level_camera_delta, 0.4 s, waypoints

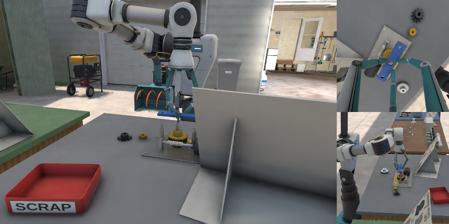R 42 215 659, 0 100 0, 22 0 98, 36, tips 0 -27 200, 20 12 199, -19 12 199. Base. Camera 340, 1 31 95, 100 -3 0

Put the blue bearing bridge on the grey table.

R521537577500500500485t500507499i500496500m501495499
